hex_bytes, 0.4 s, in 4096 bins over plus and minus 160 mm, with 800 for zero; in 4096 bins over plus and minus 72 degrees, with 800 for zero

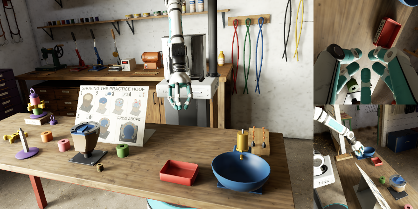R 75 383 1040, -3 89 -45, -82 -28 -50, 26, tips 0 -24 147, 19 -6 147, 12 16 147, -11 15 147, -19 -6 147. Base. Camera 596, -3 33 94, 100 9 0

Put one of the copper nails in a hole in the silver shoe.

A5A42F8E58758616FFEC98008287F67D08127DF7D57C57E68287D37E18338177E4800800800
